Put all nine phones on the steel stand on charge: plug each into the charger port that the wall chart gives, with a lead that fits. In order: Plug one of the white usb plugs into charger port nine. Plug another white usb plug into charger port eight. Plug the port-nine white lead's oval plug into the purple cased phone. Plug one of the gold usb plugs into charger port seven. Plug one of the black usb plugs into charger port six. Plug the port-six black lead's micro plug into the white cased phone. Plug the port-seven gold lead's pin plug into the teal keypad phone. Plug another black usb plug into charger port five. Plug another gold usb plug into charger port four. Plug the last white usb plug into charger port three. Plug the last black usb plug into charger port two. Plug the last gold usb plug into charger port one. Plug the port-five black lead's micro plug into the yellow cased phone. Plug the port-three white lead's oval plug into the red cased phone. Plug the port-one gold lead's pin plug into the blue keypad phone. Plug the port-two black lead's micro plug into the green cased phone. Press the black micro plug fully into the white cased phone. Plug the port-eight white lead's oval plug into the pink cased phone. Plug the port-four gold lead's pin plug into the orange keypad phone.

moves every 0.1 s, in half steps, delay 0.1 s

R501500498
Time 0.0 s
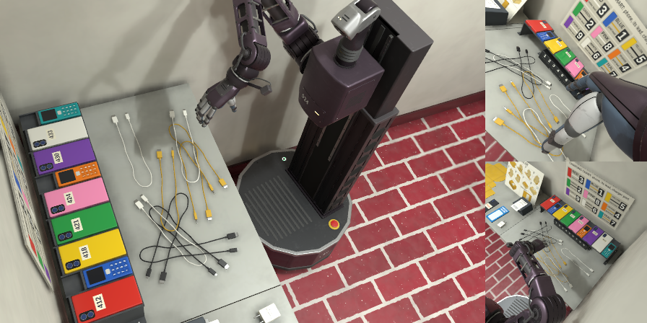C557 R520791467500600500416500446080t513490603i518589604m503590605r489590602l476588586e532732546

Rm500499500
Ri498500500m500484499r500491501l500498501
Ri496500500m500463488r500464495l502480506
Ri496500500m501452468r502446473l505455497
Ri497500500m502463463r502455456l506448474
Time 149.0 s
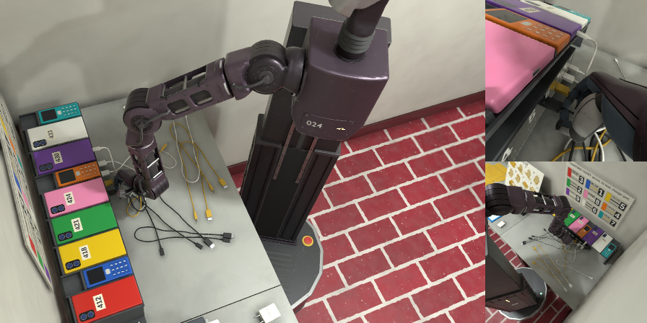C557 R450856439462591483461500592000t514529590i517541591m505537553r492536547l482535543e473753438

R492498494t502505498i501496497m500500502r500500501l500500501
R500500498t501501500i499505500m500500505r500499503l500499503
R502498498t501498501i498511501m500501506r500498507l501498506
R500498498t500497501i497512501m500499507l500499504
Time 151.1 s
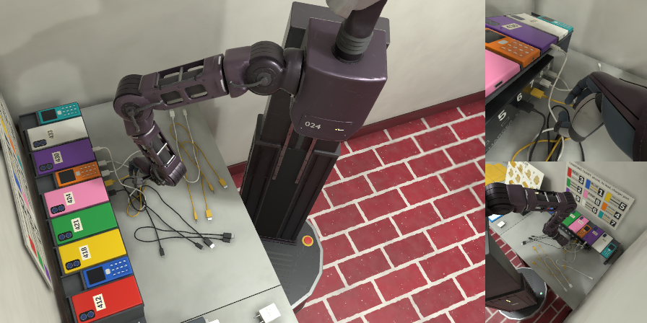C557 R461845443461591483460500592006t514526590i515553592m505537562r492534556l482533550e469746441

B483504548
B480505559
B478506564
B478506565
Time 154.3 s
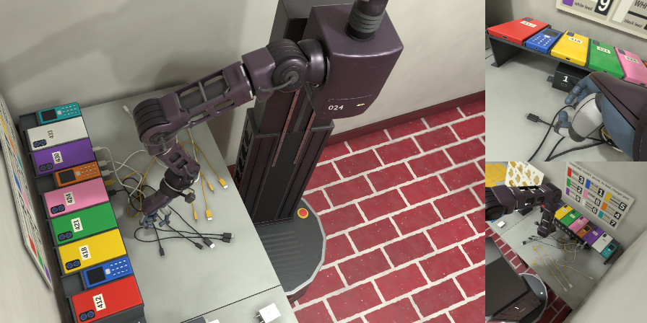C557 R482844406513590459405500470006t514526590i515553592m505537562r492534556l482533550e482743424

R503502493500492500500
R503500497
hold
hold
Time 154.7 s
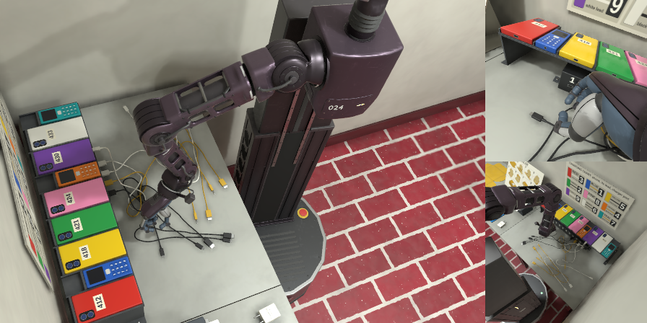C557 R482844404516591461407500463006t514526590i515553592m505537562r492534556l482533550e482743424

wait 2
R509508484504502502500t500498500i500502500
R515520469509502504500
R516538461515502506500
R516550461517504507500
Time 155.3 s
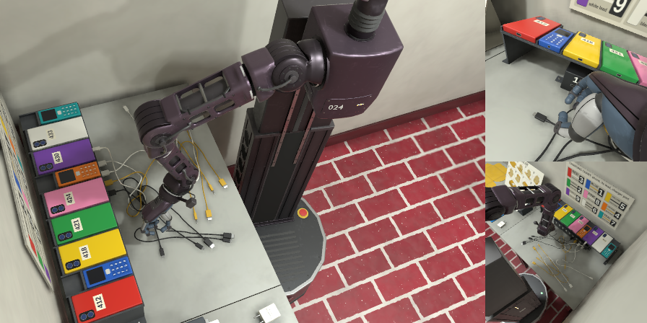C557 R484846401514592463407500464008t514525590i515554592m505537562r492534556l482533550e483744422

R514552471513504505500
R510548482509502504500
R502538494
R503528499
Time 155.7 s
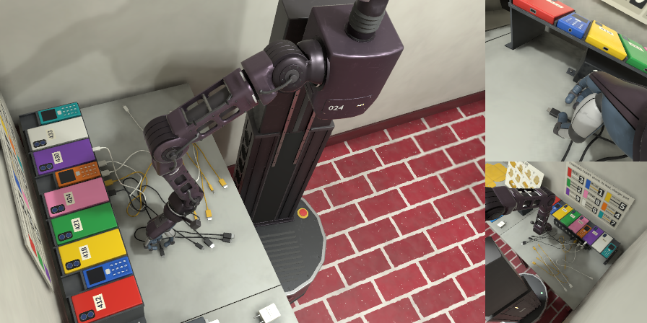C557 R486857395510595471406500466009t514524590i515555592m505537562r492534556l482533550e489752418

R502518501
R503512499
hold
hold
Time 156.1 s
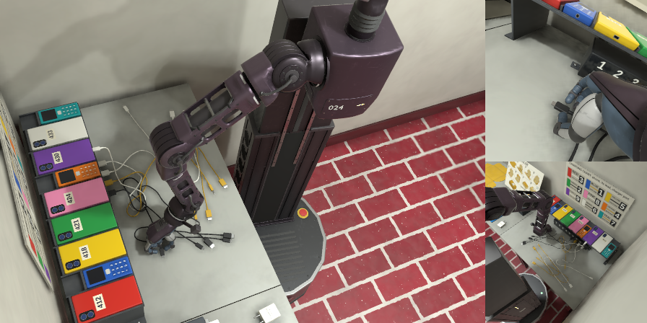C557 R486862395510595472406500466009t514524590i515555592m505537562r492534556l482533550e492756418

R502500501
hold
hold
Rt500505500i500495500
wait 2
Ri501495500
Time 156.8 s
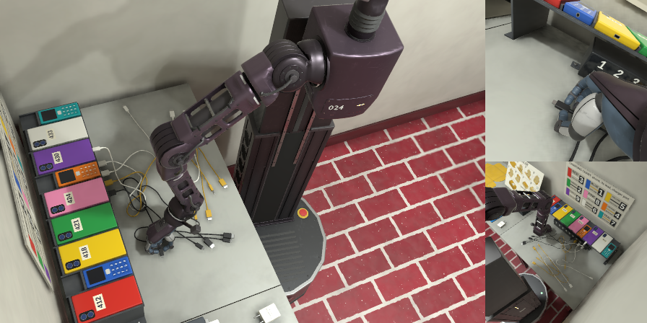C557 R486862395510595472406500466003t515528590i515551592m505537562r492534556l482533550e492756418

Rt500497500i500499500
Rt500502498i501495497m500500499r500500499l500500499
Rt501507496i502492495m500500497r500500497l501500498
Rt501511494i502490494
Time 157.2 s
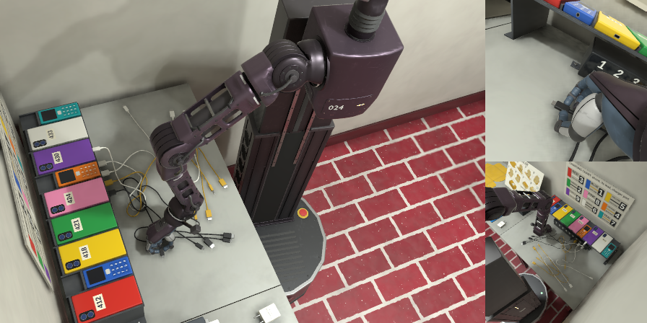C557 R486862395510595472406500466002t515527590i515549591m505537562r492534555l482533550e492756418

R503496499t501506497i501495497m500500497l501500498
R503488499498500499500t501504499i500496499m500500497r500500498l500500498
R500478500494500498500r500500498l500500498
R500468500493500497500m500500497r500500498l500500498
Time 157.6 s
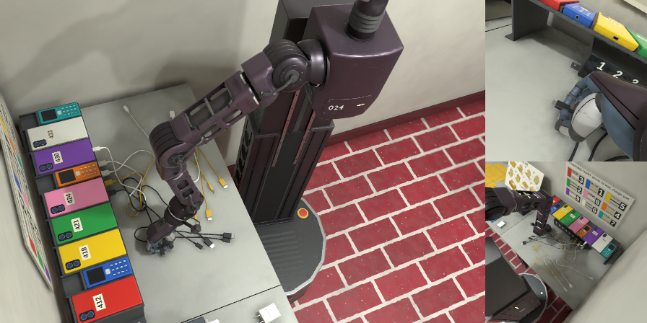C557 R486861395510595471406500466001t515529589i516548591m505537558r492534552l483533547e491756418

R502458501491500496500t501505499i501494498r500500498l500500498
R503446499490500498500
R503442499488500497500t501507498i501493497m500500498r500500498l500501498
R502442501489500495500t501508496i501492495m500500498r500500498
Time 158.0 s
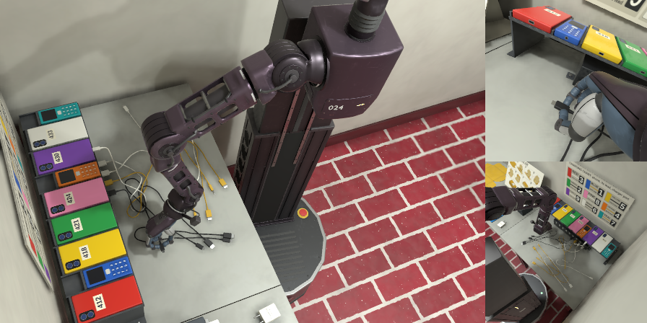C557 R486851395512593465406500466001t515528590i516548592m505537555r492534550l482533545e487749420

R502456501491500496500t501510495i502491494
R500478500t501511495i502490494m500501499r499501499l500501499
Rt501509496i501491495m500501499r499501499
R503500499t501505498i499495497m500501499
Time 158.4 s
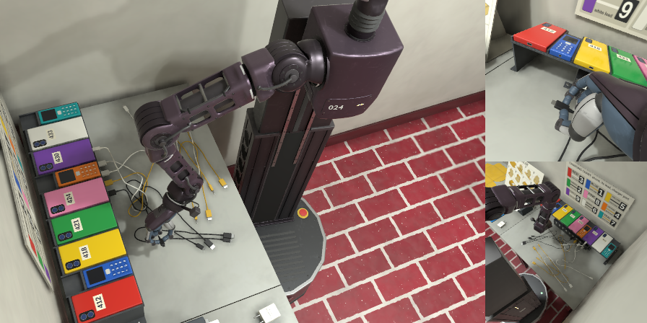C557 R486844395514591460406500466001t515529590i517548591m505537553r492534548l482534543e483743421

Rr500501499l500501499
Ri501495498
Rr500501499
R502504501
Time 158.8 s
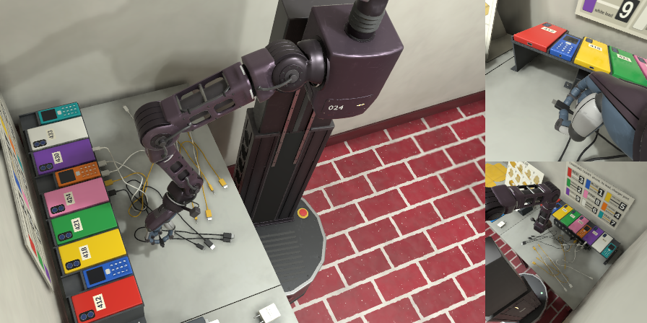C557 R486844395514591460406500466001t515529590i515548592m505538553r492535547l482535543e483743421

R502512501
R502522501
R503530499
R503536499
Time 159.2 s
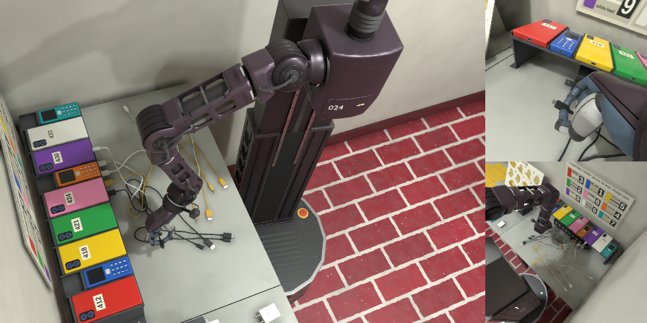C557 R486847395514591460406500466002t515529590i515548592m505538553r492536547l482535542e484745421

R502538501
R502538501e523532492
R502536501
R503532499500500500500
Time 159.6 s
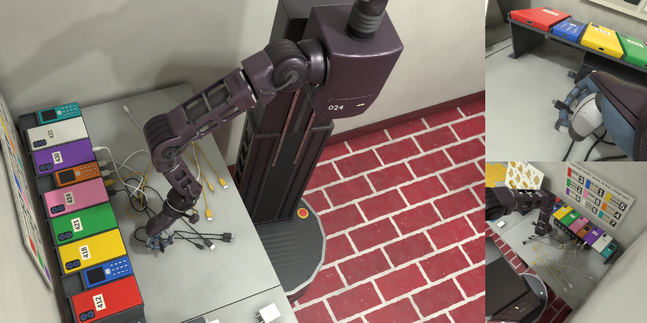C557 R486855395514591460406500466002t515529590i515548592m505538553r492536547l482535542e488752420

R502526501
R502518501
R500512500
R502508501
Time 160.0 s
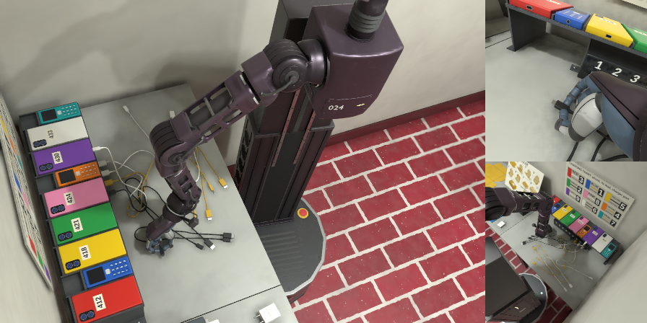C557 R486860395515591460406500466002t515529590i515548592m505538553r492536547l482535542e491757420

R502506501
hold
hold
R501494498
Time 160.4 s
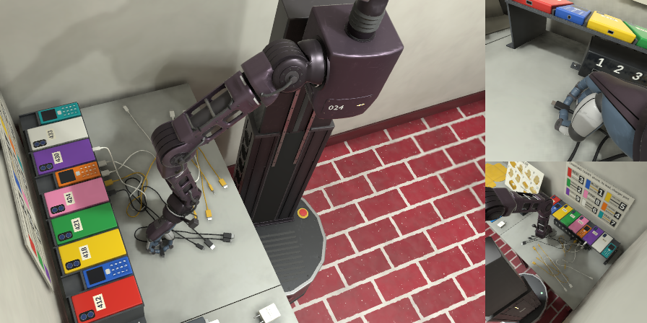C557 R486862395514591460406500466002t515529590i515548592m505538553r492536547l482535542e492758420

R501486498
R502478501
R502476501
R502480501
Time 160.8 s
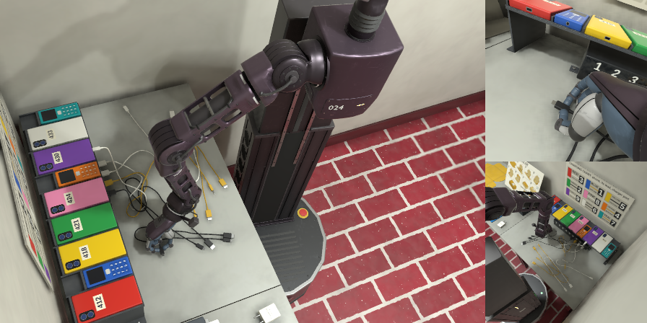C557 R486859395514591460406500466002t515529590i515548592m505538553r492536547l482535542e491756420

hold
hold
hold
hold
R501484503500508500500
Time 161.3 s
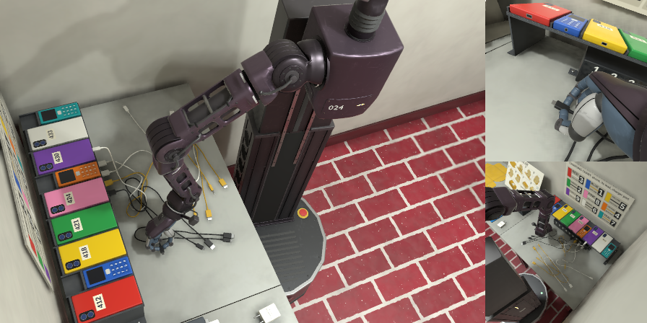C557 R486857395514591460406500466002t515529590i515548592m505538553r492536547l482535542e489754420

R501468509500518500500
R498456514500528500500
R497450523500534500500i501493496r500501500
R496450531500538500500t501507497i502492496
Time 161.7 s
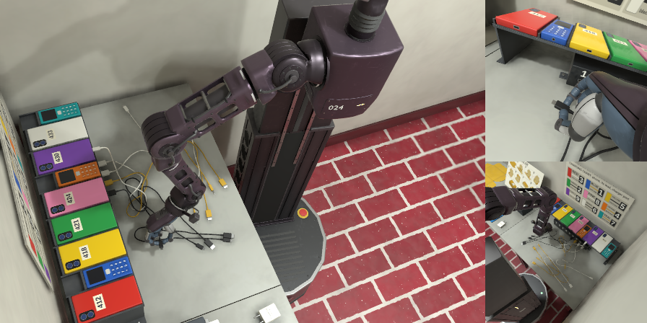C557 R485850397509591459402500480002t515529590i515548592m505538553r492536547l482535542e487750420

R493456536500538500500t501508496i502491495
R489462541500538500500t501510495i502490494
R487466547500536500500t501511495i501489493
R485470552500536500500t502512494i502488492
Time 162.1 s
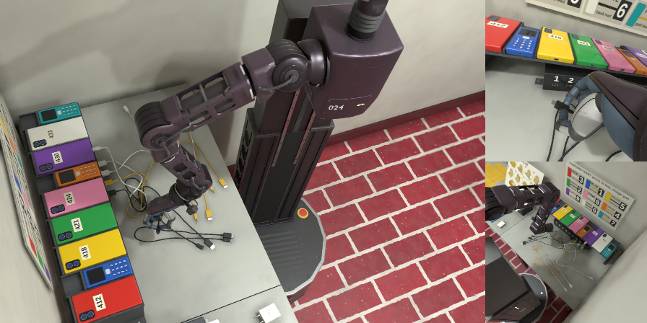C557 R483841405497591458400500507001t515529590i516548592m505538553r492536547l482535542e483743422

R484474558500536500500
R483476562500538500500
R481480566500538500500t501508496i501493496
R480484569500538500500t501507497i501494497
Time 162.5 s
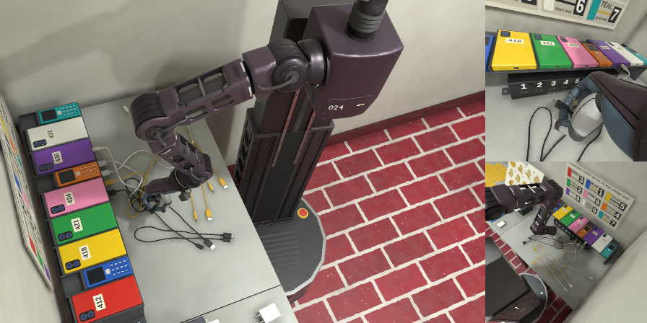C557 R478836418487591460406501533001t515529590i516547591m505538553r492536547l482535542e480739424

R476486572502536501500t501506498i501495498
R475486576502536501500t501505498i501495498
R474488578500536500500
R472490582500538500500
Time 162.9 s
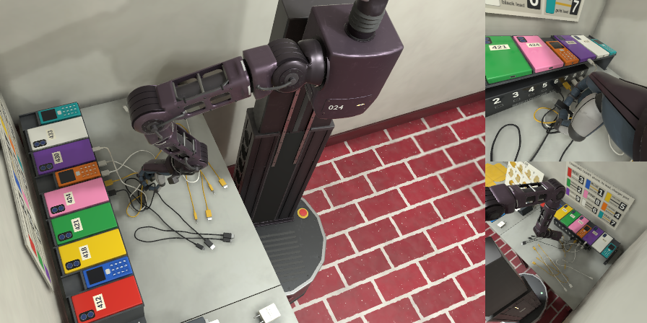C557 R473833433477591465417501556002t516528590i515548592m505538553r492536547l482535542e479736427

R470492583502538501500
R469494585502538501500
R469494585500536500500t500507497i501493496
R468494586500536500500t500508496i501492495
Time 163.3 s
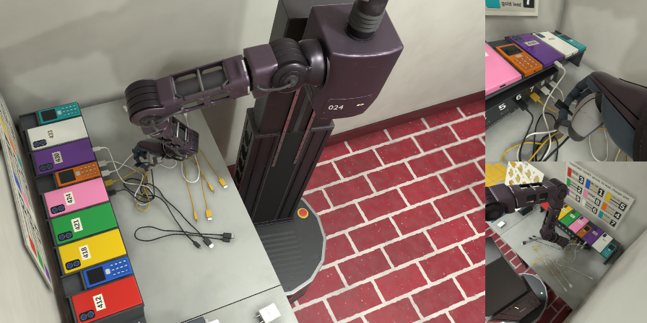C557 R466832451468591472435501576002t516528590i515548592m505538553r492536547l482535542e477733429

R465492587502536501500t500507497i501493496
R463492589502534501500t500508497
R464492587503528499500t501509496i502491495
R467490584501518498500t501510495i502490494
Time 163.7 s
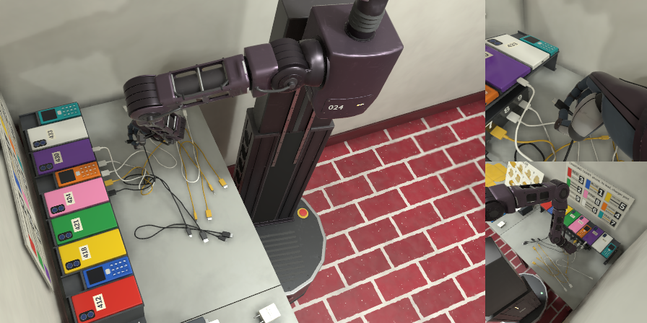C557 R458831469462590481456501590001t515529590i515548592m505538553r492536547l482535542e476732432

R468490576t501512494i502489493
R471490570
R471490564502500501500t500508496i501492496
R475488559t500505498i498495498
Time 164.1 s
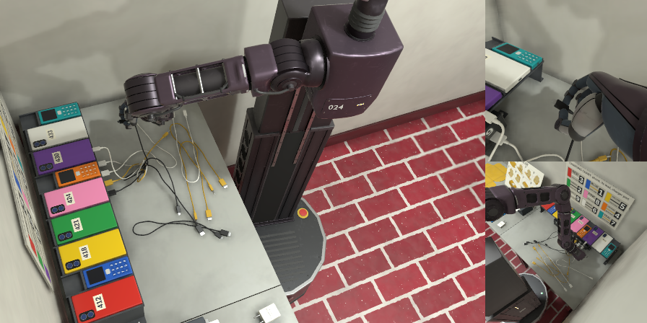C557 R451829485462591483461501592001t515529590i518547591m505538553r492536547l482535542e476734435

R476488553
R481490544t501505498i500495497
R484490532
R493494517
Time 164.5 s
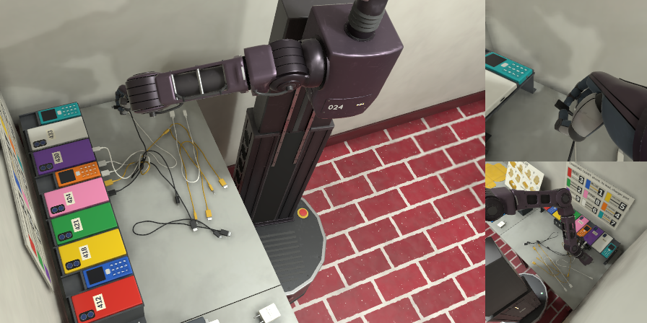C557 R446827495461591483461500592002t515528590i515548592m505538553r492536547l482535542e477737440

hold
R503498499
hold
hold
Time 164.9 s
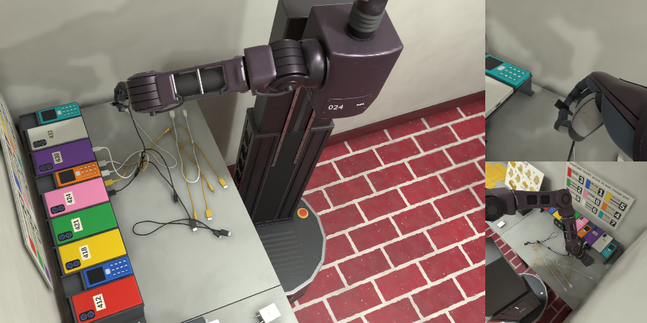C557 R445827497461591483461500592002t516528590i515548592m505538553r492536547l482535542e477738441

hold
hold
R502498496
R502498494
